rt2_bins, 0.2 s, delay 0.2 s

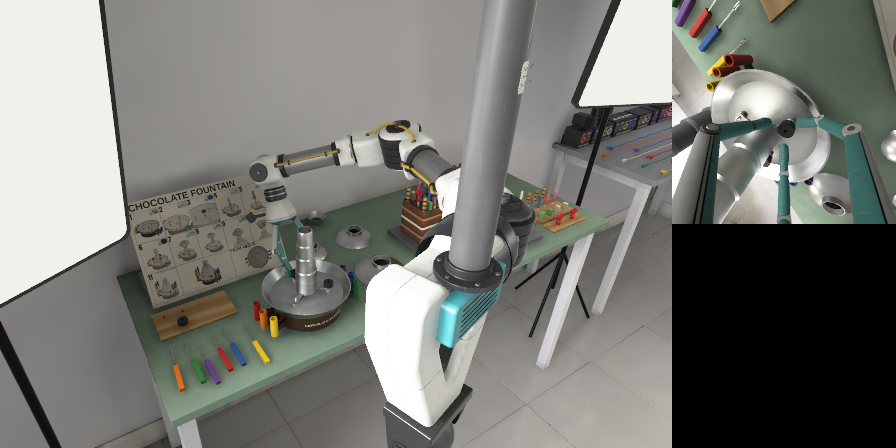R 574 -230 102, -38 9 -92, 26 -95 -20, 43, tips 0 -28 199, 24 14 199, -24 14 199. Base. Camera -228 483 907, 57 -63 -52, -74 -67 1

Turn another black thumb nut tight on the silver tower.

0 121 136 127 143 124 165 192 128 128 128 128 128 128 128 128 128 128 128 128
